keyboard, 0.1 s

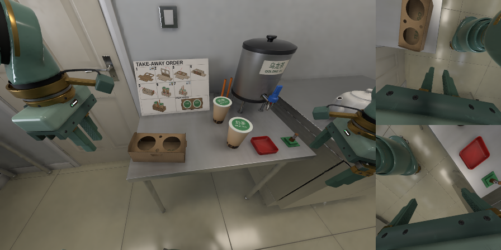R 370 309 177, -1 100 -1, 33 1 94, 110. L -224 231 186, 0 100 1, 5 1 -100, 22. Base. Camera 488, 0 69 72, 100 0 0

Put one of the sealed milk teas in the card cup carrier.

B 10 2 2.2
